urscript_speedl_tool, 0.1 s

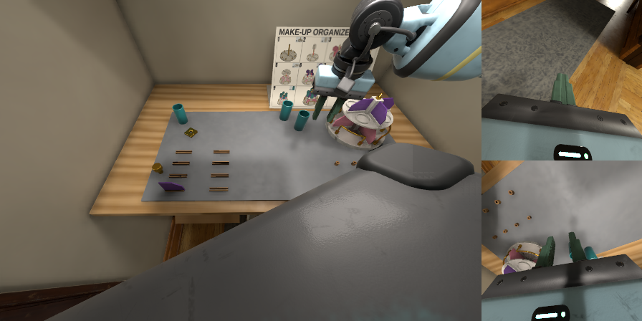R 231 302 356, 1 100 1, -97 1 23, 28. L -125 902 -436, 34 57 -74, -91 0 -42, 0. Base. Head -25 56. Camera 1290, 0 83 56, 100 0 0

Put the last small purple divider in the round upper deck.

speedl(in_tool([0.136, 0.248, 0.044, -0.02, 0.01, -1.19]), a=5) # right
rq_move(190) # right
speedl(in_tool([0.000, 0.000, 0.000, 0.00, 0.00, 0.00]), a=5) # left
rq_move(254) # left
set_base([0.000, 0.000, 0.00])
set_head([0.00, 0.00])
